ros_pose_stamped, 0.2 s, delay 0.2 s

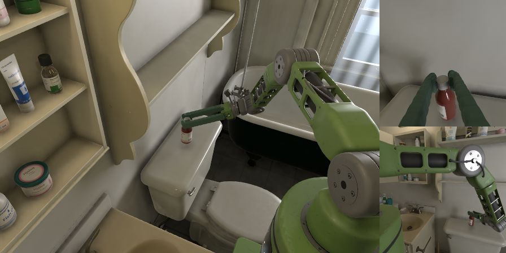R 666 -458 944, 87 33 -37, 35 -94 0, 28. Camera 280 465 1779, 28 -70 -66, -92 -40 4
pose: {position: {x: 0.6660, y: -0.4582, z: 0.9442}, orientation: {x: -0.815, y: -0.147, z: -0.550, w: 0.102}}
gripper: {position: 0.0282}

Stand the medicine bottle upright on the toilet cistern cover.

pose: {position: {x: 0.6678, y: -0.4626, z: 0.9305}, orientation: {x: -0.817, y: -0.142, z: -0.551, w: 0.096}}
gripper: {position: 0.0000}
